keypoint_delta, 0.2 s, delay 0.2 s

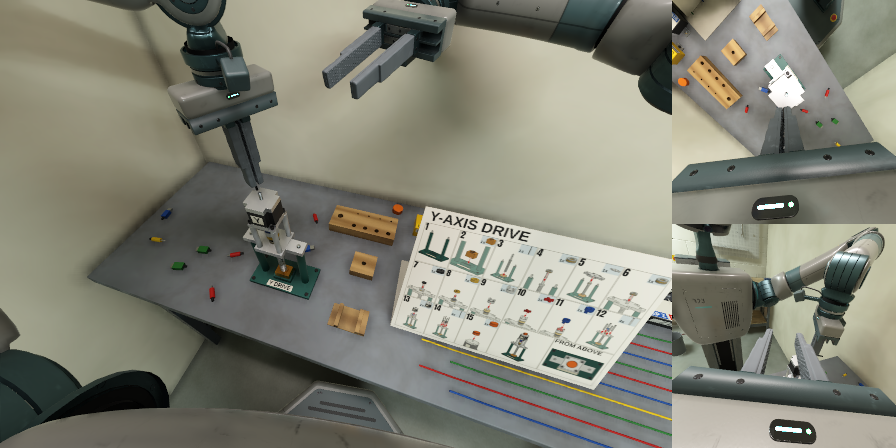R 12 137 371, -66 26 -70, -73 0 69, 40. L -151 296 357, 0 100 -1, -74 0 -67, 3. Base. Head 9 50. Camera 1397, 0 77 64, 100 0 0

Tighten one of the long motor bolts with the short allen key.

L499501500498500514500500487 B500500500 E500499
